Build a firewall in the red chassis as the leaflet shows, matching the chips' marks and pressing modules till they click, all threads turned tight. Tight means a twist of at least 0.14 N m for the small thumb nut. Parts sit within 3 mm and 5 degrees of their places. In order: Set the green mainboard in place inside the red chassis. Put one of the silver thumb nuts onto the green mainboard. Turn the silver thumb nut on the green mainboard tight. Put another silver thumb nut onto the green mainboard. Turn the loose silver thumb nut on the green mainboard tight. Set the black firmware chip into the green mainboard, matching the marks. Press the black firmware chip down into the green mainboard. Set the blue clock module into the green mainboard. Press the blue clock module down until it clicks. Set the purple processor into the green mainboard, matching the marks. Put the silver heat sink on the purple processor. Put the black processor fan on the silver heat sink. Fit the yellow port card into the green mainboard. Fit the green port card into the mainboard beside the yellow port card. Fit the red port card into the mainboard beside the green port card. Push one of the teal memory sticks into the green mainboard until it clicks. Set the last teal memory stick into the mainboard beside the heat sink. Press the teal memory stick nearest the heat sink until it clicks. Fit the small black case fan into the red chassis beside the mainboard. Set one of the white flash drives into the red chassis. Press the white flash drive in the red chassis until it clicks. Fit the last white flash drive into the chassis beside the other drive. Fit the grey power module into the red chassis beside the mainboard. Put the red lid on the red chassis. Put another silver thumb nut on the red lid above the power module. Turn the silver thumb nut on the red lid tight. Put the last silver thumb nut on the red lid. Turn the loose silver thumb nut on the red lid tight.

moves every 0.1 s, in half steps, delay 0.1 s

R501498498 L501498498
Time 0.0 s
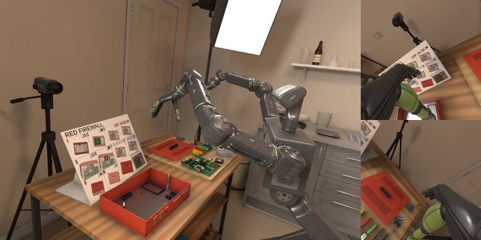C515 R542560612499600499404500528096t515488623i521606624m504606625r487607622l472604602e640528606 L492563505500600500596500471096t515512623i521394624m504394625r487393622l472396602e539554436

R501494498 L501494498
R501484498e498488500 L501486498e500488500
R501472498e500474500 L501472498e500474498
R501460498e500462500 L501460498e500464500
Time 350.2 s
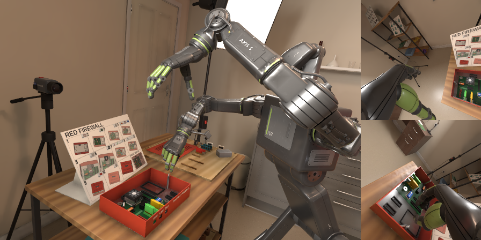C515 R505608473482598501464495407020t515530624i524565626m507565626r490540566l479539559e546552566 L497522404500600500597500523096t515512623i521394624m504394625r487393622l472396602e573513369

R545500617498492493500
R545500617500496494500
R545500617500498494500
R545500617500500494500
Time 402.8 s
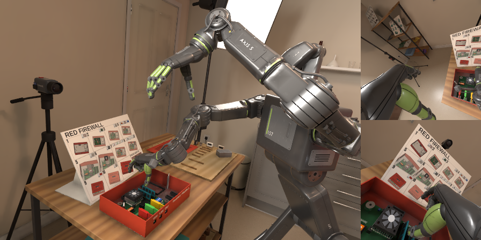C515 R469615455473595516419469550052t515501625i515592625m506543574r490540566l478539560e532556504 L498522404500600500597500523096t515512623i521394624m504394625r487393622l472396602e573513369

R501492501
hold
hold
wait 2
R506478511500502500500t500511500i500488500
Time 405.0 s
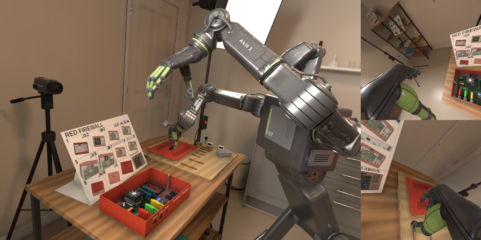C515 R504605535501599517463485592033t515514624i515580625m506543574r490540566l479539560e546538567 L497522404500600500597500523096t515512623i521394624m504394625r487393622l472396602e573513369

R548496607497534494500e564504569
R548500607497536494500e568508565
R548498607496536496500e572506558
R548498607496536496500
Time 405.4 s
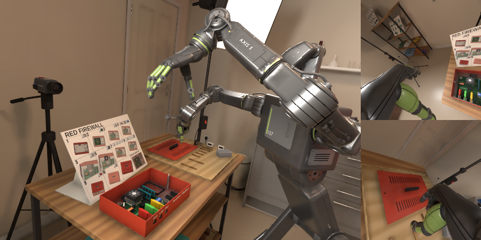C515 R515605558509599512488489599033t515514624i515580625m506543574r490540566l479539560e562539582 L497522405500600500597500523096t515512623i521394624m504394625r487393622l472396602e573513369

R548496607496536496500
R548496607496536496500
R548496607494536497500
R548496607494534497500
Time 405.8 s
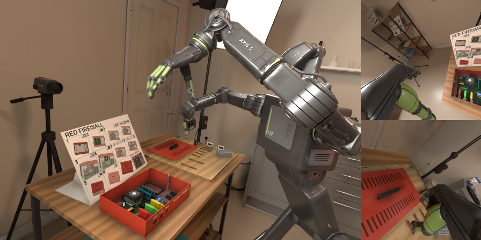C515 R525605582514599504515494599033t515514624i515580625m506543574r490540566l479539560e579542592 L497522405500600500597500523096t515512623i521394624m504394625r487393622l472396602e573513369

R550498605496532499500
R551500607496532499500
R550504605496530499500
R547522600496526499500
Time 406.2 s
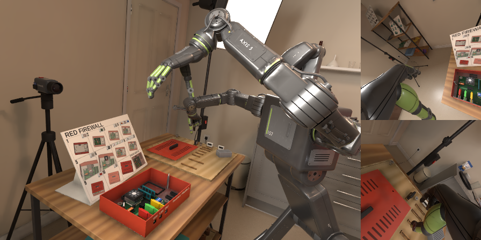C515 R536606605515599495538498592033t515514624i515580625m506543574r490540566l479539560e593544596 L497522405500600500597500523096t515512623i521394624m504394625r487393622l472396602e573513369

R542540590494524500500
R533552568497518500500
R523558546500512500500
R514554523
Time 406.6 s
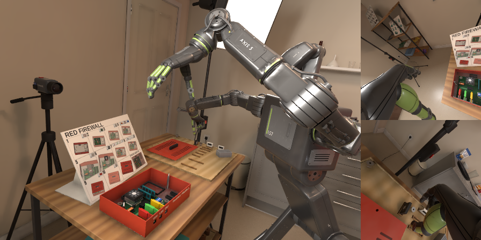C515 R543617620515598490551501586033t515514624i515580625m506543574r490540566l479539560e595544596 L497522405500600500597500523096t515512623i521394624m504394625r487393622l472396602e573513369

R507544510500502503500
R503522503
R503506500500500500500
hold
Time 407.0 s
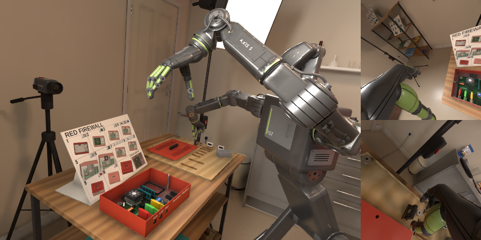C515 R543624622514598490551502586033t515514624i515580625m506543574r490540566l479539560e593544596 L497522404500600500597500523096t515512623i521394624m504394625r487393622l472396602e573513369

hold
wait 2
R501496496
R503496494
R503496494
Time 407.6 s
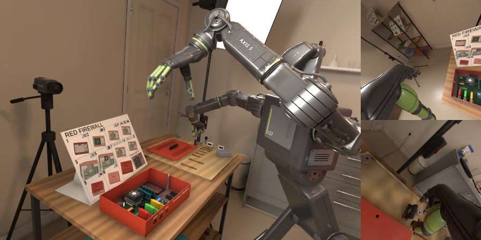C515 R543624622514598490551501586033t515514624i515580625m506543574r490540566l479539560e593544596 L497522404500600500597500523096t515512623i521394624m504394625r487393622l472396602e573513369

hold
hold
R503510503
R503522503501502501500
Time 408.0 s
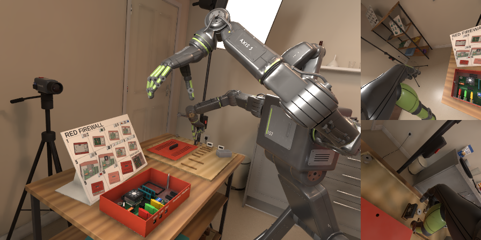C515 R543625622514598490551502586033t515514624i515580625m506543574r490540566l479539560e593544596 L497522404500600500597500523096t515512623i521394624m504394625r487393622l472396602e573513369

R503526503
R503524500
hold
hold
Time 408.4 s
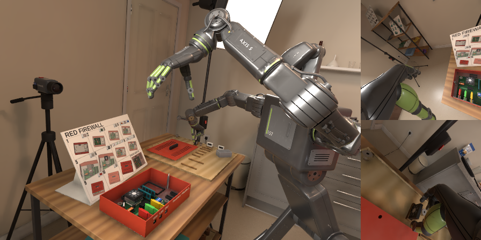C515 R543630622514599490552501585033t515514624i515580625m506543574r490540566l479539560e590544595 L497522405500600500597500523096t515512623i521394624m504394625r487393622l472396602e573513369

hold
R504498498
Rt500506500i500495500
R501498499
hold
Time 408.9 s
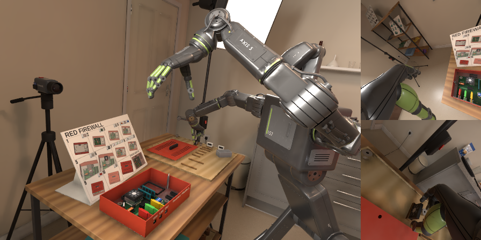C515 R543630622514599490552501585030t515516624i515578625m506543574r490540566l479539560e590544595 L497522404500600500597500523096t515512623i521394624m504394625r487393622l472396602e573513369

Rt500504500i500496500
Rt500504500i500496500
hold
Rt499500500i499500500
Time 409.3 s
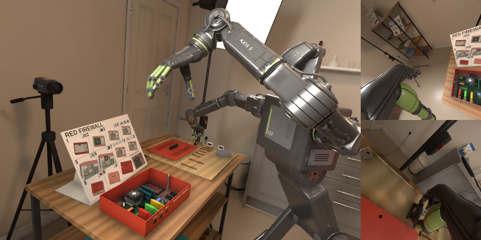C515 R543630622514599490552501585023t515521625i515574625m506543574r490540566l479539560e590544595 L497522404500600500597500523096t515512623i521394624m504394625r487393622l472396602e573513369

Rt501510498i501490498m500500498r500500498l500500498
Rt501521495i502480495m500500497r500500497
Rt503528492i504473492m500500497l501500497
Rm500500497r500500497
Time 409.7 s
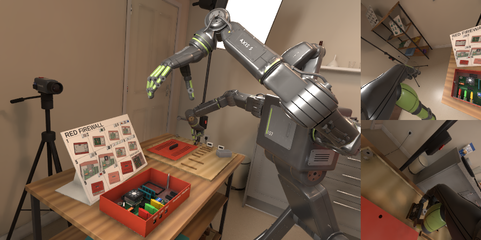C515 R543630622514599490552501585020t515523624i515572625m506544572r490540564l479539558e590544595 L497522405500600500597500523096t515512623i521394624m504394625r487393622l472396602e573513369

R503494500t502528491i503473491m500500497r500500497l501501497
R501490499m500500497
R503486497t503528491m500500497r500500497l500500498
R504480498i505473492m500500497r500500497l500500498
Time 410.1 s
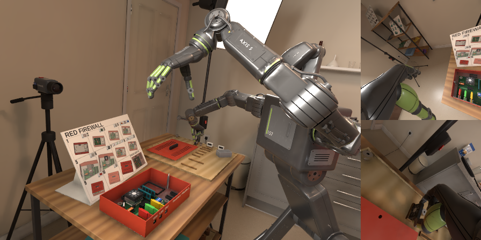C515 R543628622514599490552501585020t515523624i514572625m506544568r490540561l479540555e591544595 L497522405500600500597500523096t515512623i521394624m504394625r487393622l472396602e573513369

R503470500
R501462499m500500497r500501497l500501498e514504502
R501458499e516506501
R501460499e514506502
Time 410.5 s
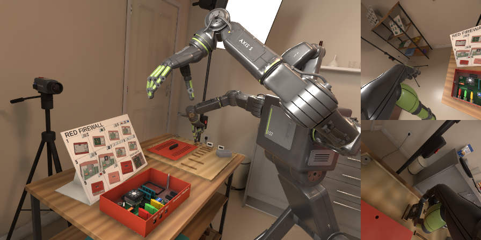C515 R543621622514599490552501585019t515524624i517572625m506544565r490541558l478541553e595545596 L497522404500600500597500523096t515512623i521394624m504394625r487393622l472396602e573514369

R503476497t502527491m500501498r500501499l500501498
R503492497
hold
Rt503526492i502472491r499502499
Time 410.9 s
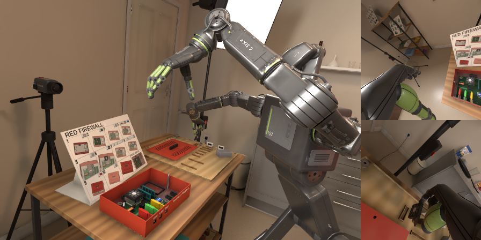C515 R543619622514599490552501585020t515524624i517572625m506545563r490541557l478542551e596545596 L497522404500600500597500523096t515512623i521394624m504394625r487393622l472396602e573514369

R501492499
R501472496500498500500
R498452487500494500500
R487438467500484500500
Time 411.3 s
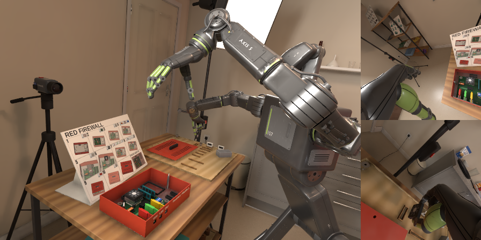C515 R543614621514599490550501586020t516524624i514572625m506545563r490543556l478542551e598545596 L497522405500600500597500523096t515512623i521394624m504394625r487393622l472396602e573514369

R473434440500472500500
R462446417500458500500
R453464400500448500500
R450482392500444500500
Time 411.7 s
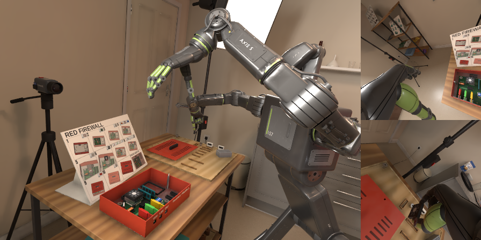C515 R535603605516599495523501597020t516524624i514572625m506545563r490543556l478542551e597544596 L497522404500600500597500523096t515512623i521394624m504394625r487393622l472396602e573514369

R449492388500440500500
R449496388500438500500
R450498389499438499500
R451498390499438499500
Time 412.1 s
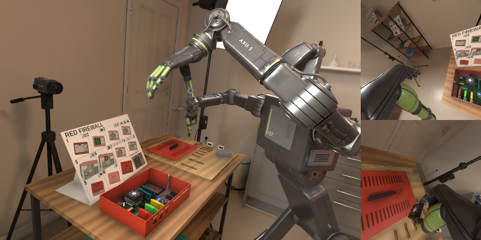C515 R523602581517599503477500597020t516524624i514572625m506545563r490543556l478542551e586543594 L497522404500600500597500523096t515512623i521394624m504394625r487393622l472396602e573514369

R451498387499438501500
R451498387499438501500e442486477 Le499498501
R451498387499436501500t501527491
R451494390499436501500
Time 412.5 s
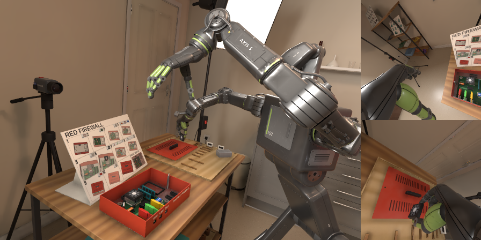C515 R512602557513599511435500576020t516524624i514572625m506545563r490543556l478542551e573540589 L497522404500600500597500523096t515512623i521394624m504394625r487393622l472396602e573513369

R453498392500438500500
R451498390499438501500
R451498390499438501500e443488459
R451496390499440501500
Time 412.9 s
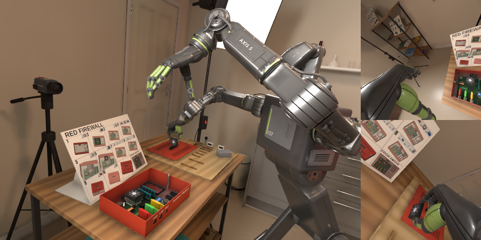C515 R501602534507598516408500538020t515524624i514572625m506545563r490543556l478542551e560538581 L497522404500600500597500523096t515512623i521394624m504394625r487393622l472396602e573513369

R450496392499440501500
R450498392499442501500
R450498392499444501500
R450496392497446500500e452492445
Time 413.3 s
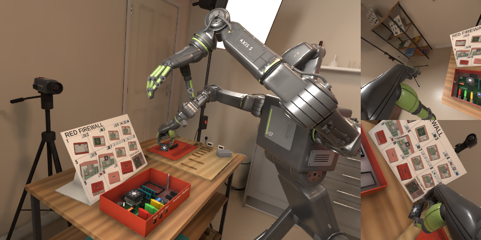C515 R489602510499598517400500495020t515524624i514572625m506545563r490543556l478542551e549537570 L497522404500600500597500523096t515512623i521394624m504394625r487393622l472396602e573513369

R450496392497446500500e452492437
R450496392499448501500
R450496392499450501500
R450496392497450503500
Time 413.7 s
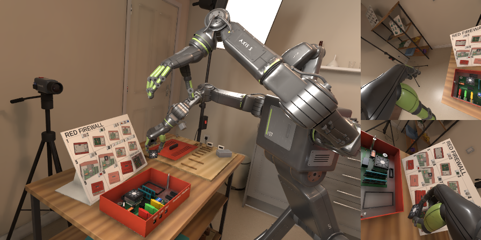C515 R478602486493599516410501457020t515524624i514572625m506545563r490543556l478542551e539536556 L497522404500600500597500523096t515512623i521394624m504394625r487393622l472396602e573513369

R450498392497450503500
R450502395499452501500
R450510397497456500500e469518401
R453526403497460500500e476536396
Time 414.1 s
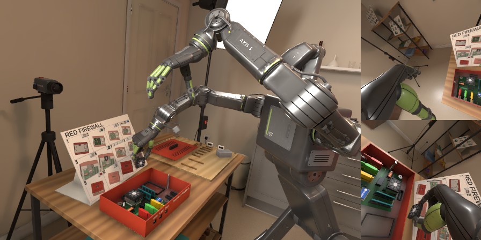C515 R467603462488599512431501427020t515524624i514572625m506545563r490543556l478542551e531539536 L497522404500600500597500523096t515512623i521394624m504394625r487393622l472396602e573513369

R460544417499466501500
R477566451499480501500
R492574488t501526492
R500570506
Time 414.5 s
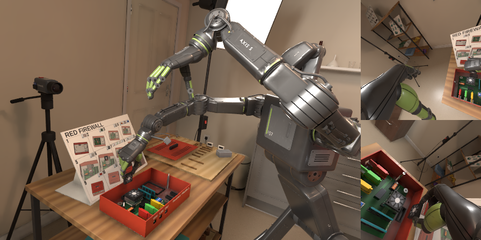C515 R461616450486599509445500417020t515524624i514572625m506545563r490543556l478542551e530550522 L497522404500600500597500523096t515512623i521394624m504394625r487393622l472396602e573513369

R503552506
R503528503499500501500
hold
hold
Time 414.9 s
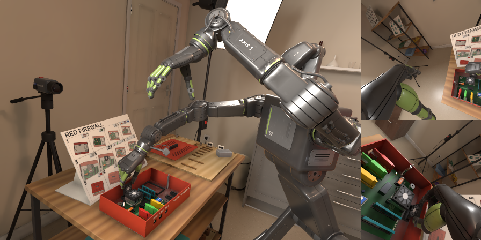C515 R461623451486599509445499417020t514524624i514572625m506545563r490543556l478542551e530555520 L497522404500600500597500523096t515512623i521394624m504394625r487393622l472396602e573513369

hold
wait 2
R504496504
R503496506
hold
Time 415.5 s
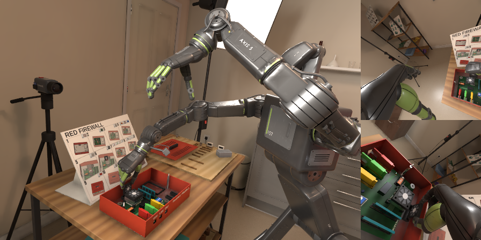C515 R461623451486599509444499417020t514524624i514572625m506545563r490543556l478542551e530555521 L497522404500600500597500523096t515512623i521394624m504394625r487393622l472396602e573513369

R504498501
hold
hold
R503500497500496500500
R501504496500492500500
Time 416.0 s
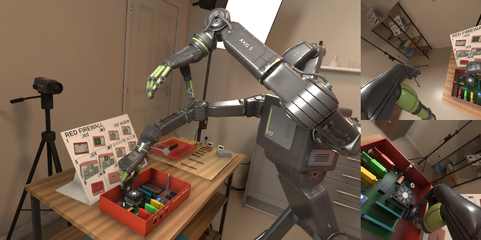C515 R461623451486599509445499417020t514524624i514572625m506545563r490543556l478542551e530555521 L497522404500600500597500523096t515512623i521394624m504394625r487393622l472396602e573513369

R503506497
R503506500
R504504501
R504504501
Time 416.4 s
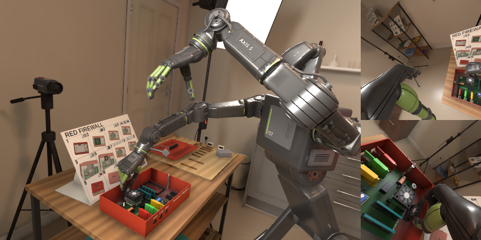C515 R461625451486599508447499415020t514524624i514572625m506545563r490543556l478542551e531557520 L497522404500600500597500523096t515512623i521394624m504394625r487393622l472396602e573513369

R503504503
R501506501
R503508500
R504510498
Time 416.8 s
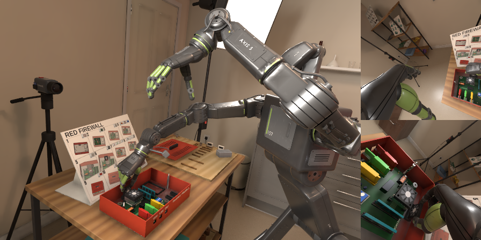C515 R461627451486599508447499415020t514524624i514572625m506545563r490543556l478542551e531558519 L497522404500600500597500523096t515512623i521394624m504394625r487393622l472396602e573513369

R503508500
R504508501
R504504501
Re498498493
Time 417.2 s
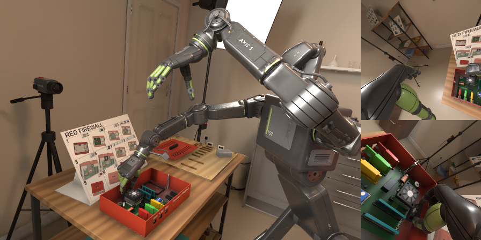C515 R461629451486599508447499415020t514523624i514572625m506545563r490543556l478542551e531559519 L497522404500600500597500523096t515512623i521394624m504394625r487393622l472396602e573513369

R501500501
hold
hold
R504500501
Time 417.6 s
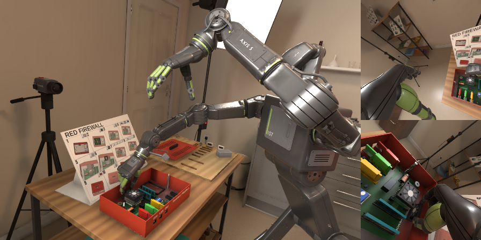C515 R461629451486599508447499415020t514523624i514572625m506545563r490543556l478542551e531559518 L498522404500600500597500523096t515512623i521394624m504394625r487393622l472396602e573513369

hold
hold
Rt501521494i504478494
Rt500507499i501493499
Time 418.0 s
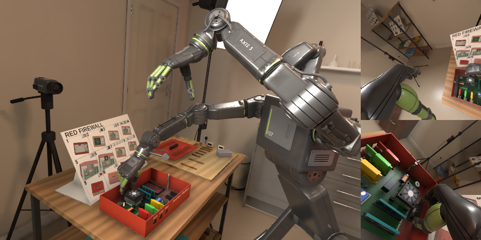C515 R461629451486599508447499415020t514523624i514572625m506545563r490543556l478542551e531559519 L497522404500600500597500523096t515512623i521394624m504394625r487393622l472396602e573513369

Rt500499500i500501500
Rt500497500i499503500
Rt500496500i499505500
Rt501492500i500506500m500499505r500498504l500498504
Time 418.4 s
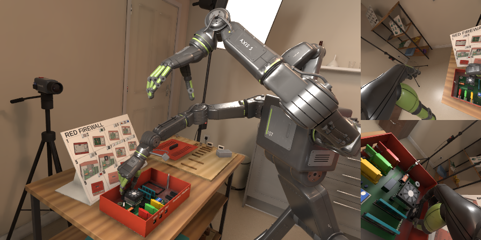C515 R461630451486599508447499415025t514520624i514575625m506545563r490543556l478542551e531559519 L497522404500600500597500523096t515512623i521394624m504394625r487393622l472396602e573513369

Rt501494500i501505500m500498507r500499504l500499503
Rt501497500i501501500m500498508r500498507l501498506
R503494500m500500506r500500504
R501476501m500501504r500500504l500500503
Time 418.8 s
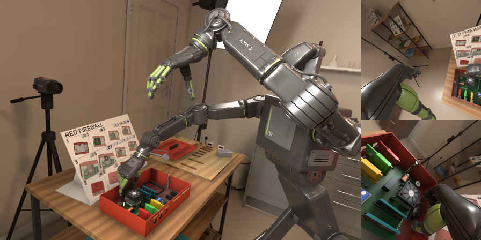C515 R461630451486599508447499415031t514515624i515579625m506542571r490541562l478540556e531559519 L497522404500600500597500523096t515512623i521394624m504394625r487393622l472396602e573513369

R501458501m500501503r500500502l500500502
R501440501r500500502l500500502
R506438500l501499502
R504458501r500500501
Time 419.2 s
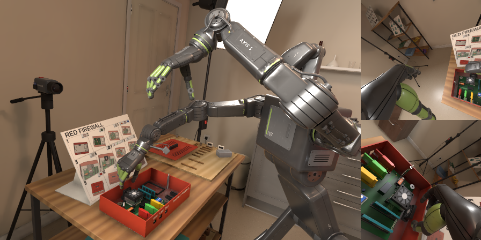C515 R461619451485599508447499415031t514515624i515579625m506543574r490541565l478539559e530553522 L497522404500600500597500523096t515512623i521394624m504394625r487393622l472396602e573513369

R504484501r500499501
hold
hold
hold
hold
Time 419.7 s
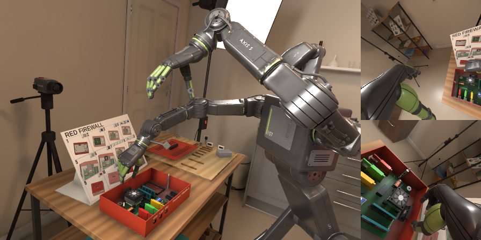C515 R461617451486599508447499415031t514515624i515579625m506543574r490540566l479539559e530552522 L497522404500600500597500523096t515512623i521394624m504394625r487393622l472396602e573513369

hold
R504498498
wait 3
Ri501501501m500500501
Rt500494501i502508502m499501512
Rt500484501i505518501m499514535
